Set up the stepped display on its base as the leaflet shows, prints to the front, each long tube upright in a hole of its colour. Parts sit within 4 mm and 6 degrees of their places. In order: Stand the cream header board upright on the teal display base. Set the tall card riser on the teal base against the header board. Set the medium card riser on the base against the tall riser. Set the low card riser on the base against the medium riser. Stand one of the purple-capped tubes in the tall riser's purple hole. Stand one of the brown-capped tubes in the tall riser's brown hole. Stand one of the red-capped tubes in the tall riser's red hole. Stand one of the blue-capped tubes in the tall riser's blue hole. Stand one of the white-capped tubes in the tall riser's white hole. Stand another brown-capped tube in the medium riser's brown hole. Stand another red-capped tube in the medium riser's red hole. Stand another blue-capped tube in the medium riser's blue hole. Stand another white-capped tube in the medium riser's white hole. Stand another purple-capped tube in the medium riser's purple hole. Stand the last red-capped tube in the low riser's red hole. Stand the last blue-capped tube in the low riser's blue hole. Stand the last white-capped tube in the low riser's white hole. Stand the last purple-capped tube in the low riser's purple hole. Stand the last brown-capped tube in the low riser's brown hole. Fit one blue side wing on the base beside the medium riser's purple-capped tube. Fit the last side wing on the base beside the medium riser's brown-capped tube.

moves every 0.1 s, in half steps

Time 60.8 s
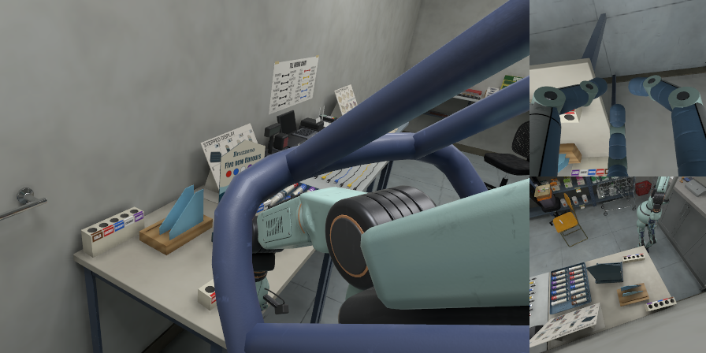C524 R502663416487599509409492461027t500479647i519511646m481511647e540555344

B507500500
B515500500
B524500500
B532500500
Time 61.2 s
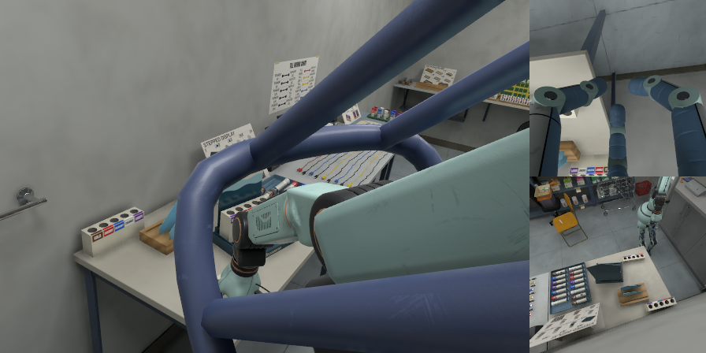C524 R496663420487599509409491461027t500479647i519511646m481511647e535555347

B539500500
B545500500
B551500500
B556500500
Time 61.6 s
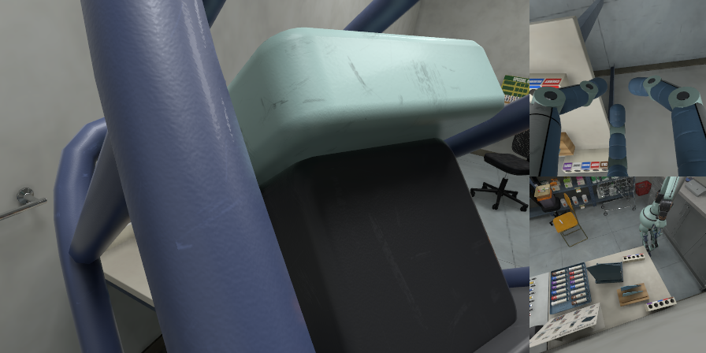C524 R478663430487599509409491461027t500479647i519511646m481511647e518555356

B561500500
B564500500
B566500499
B569500499
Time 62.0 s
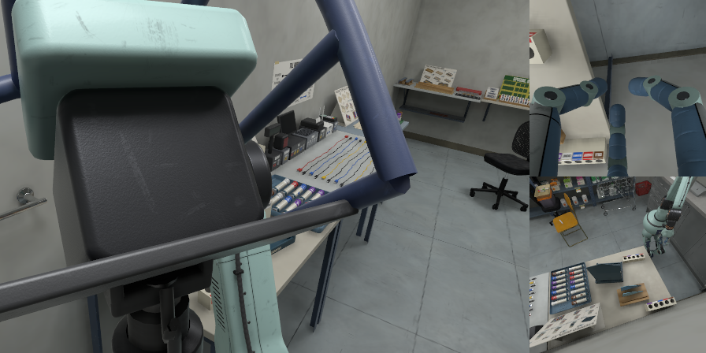C524 R452663444487599509408491461027t500479647i519511646m481511647e493555370

B569500500
B570500500
B568500500
B567500500
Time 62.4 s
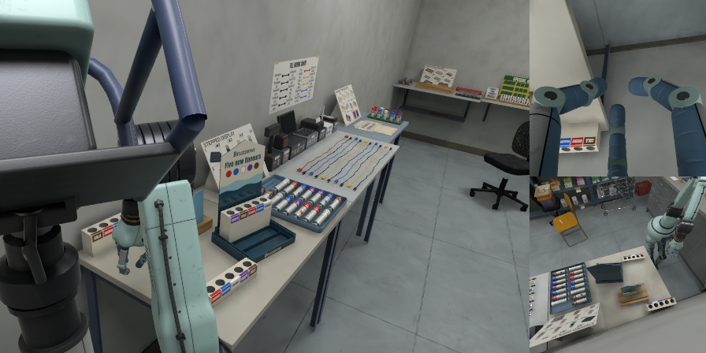C524 R425663459487599509408491461027t500479647i519511646m481511647e466555384

B565500500
B561500500
B555500500
B549500499
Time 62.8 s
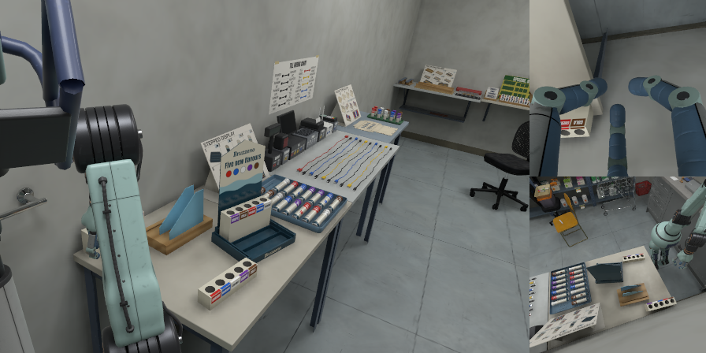C524 R402663472487599509408492461027t500479647i519511646m481511647e442555398

B544500499
B537500500
B530500500
B523500500
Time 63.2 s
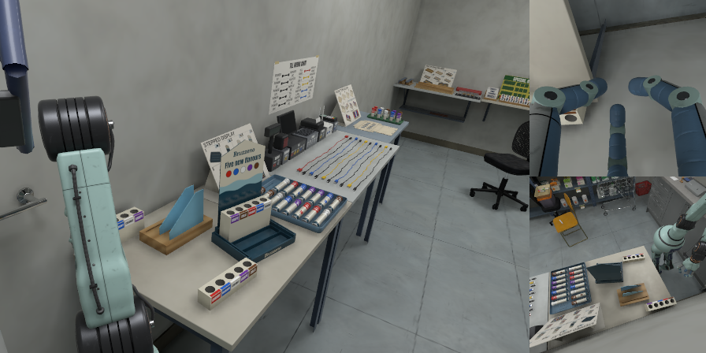C524 R389663479487599509408492461027t500479647i519511646m481511647e427555406

B514500500
B506500500
hold
hold
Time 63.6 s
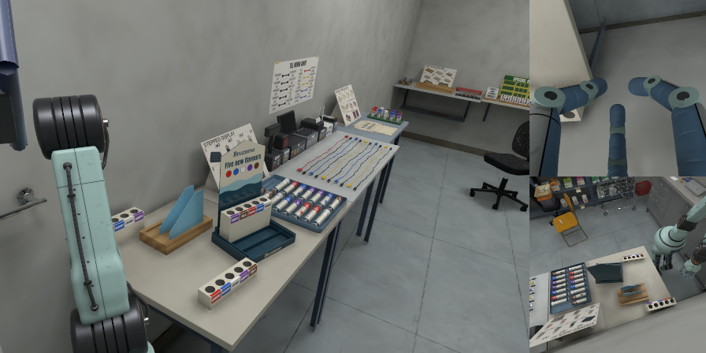C524 R387663480487599509408492461027t500479647i519511646m481511647e424555408

hold
hold
R501504513
R504508528
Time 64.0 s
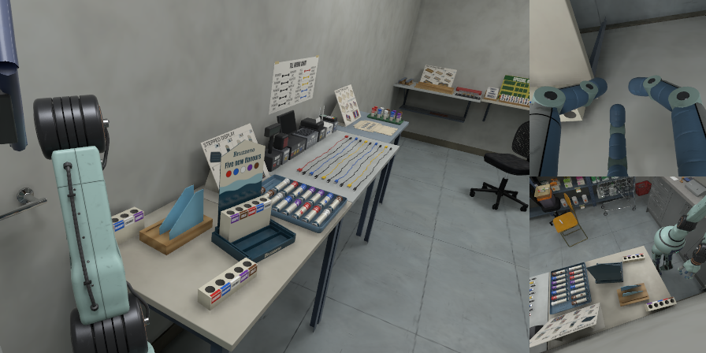C524 R387664482487599509408491461027t500479647i519511646m481511647e424555408

R504514550
R505520573500498500500
R508524588
R508526595
